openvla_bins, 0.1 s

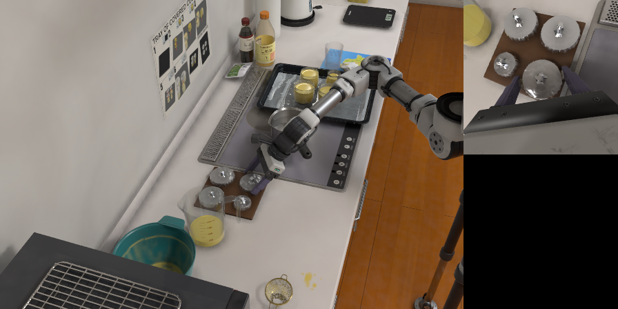R 64 82 1637, -57 68 45, -20 -65 73, 82. Base. Camera 1196, -6 -74 -67

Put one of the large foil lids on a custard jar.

128 128 128 128 128 128 185 128 128 128
